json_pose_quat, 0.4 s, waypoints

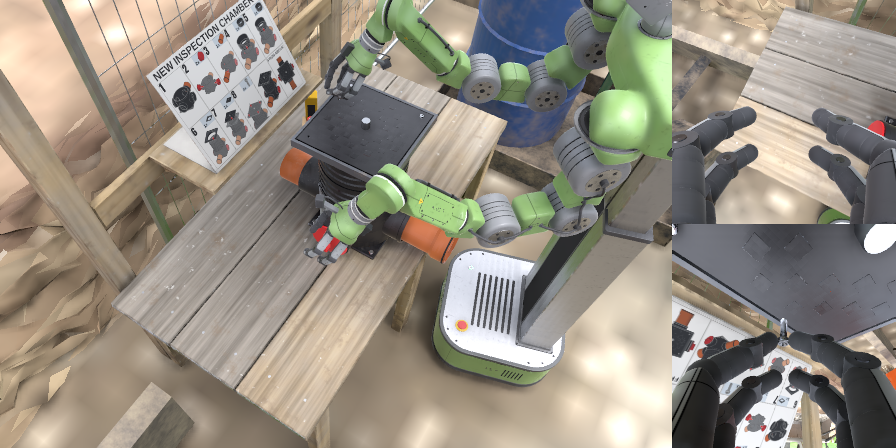R 673 -15 512, 49 25 -83, -50 87 -3, 8, tips 18 -12 147, 18 12 147, -18 11 146, -18 -10 146. L 590 414 455, 55 14 -82, 10 -99 -10, 45, tips 19 30 147, 18 -31 146, -18 -31 147, -18 31 147. Base. Camera 383 1004 1474, 15 -53 -83, -96 -27 0
{"right": {"position": [0.673, -0.015, 0.512], "rotation": [0.283, -0.250, 0.924, 0.060], "gripper": 0.008, "thumb": [0.018, -0.012, 0.147], "index": [0.018, 0.012, 0.147], "middle": [-0.018, 0.011, 0.146], "ring": [-0.018, -0.010, 0.146]}, "left": {"position": [0.590, 0.414, 0.455], "rotation": [0.064, -0.953, -0.033, -0.293], "gripper": 0.045, "thumb": [0.019, 0.030, 0.147], "index": [0.018, -0.031, 0.146], "middle": [-0.018, -0.031, 0.147], "ring": [-0.018, 0.031, 0.147]}, "base": [0.000, 0.000, 0.000]}

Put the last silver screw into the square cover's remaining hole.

{"right": {"position": [0.718, 0.073, 0.508], "rotation": [0.282, -0.287, 0.913, 0.070], "gripper": 0.004, "thumb": [0.018, -0.011, 0.146], "index": [0.018, 0.010, 0.146], "middle": [-0.018, 0.012, 0.146], "ring": [-0.018, -0.009, 0.146]}, "left": {"position": [0.589, 0.415, 0.455], "rotation": [0.061, -0.954, -0.031, -0.292], "gripper": 0.046, "index": [0.018, -0.031, 0.147], "middle": [-0.018, -0.032, 0.147]}}
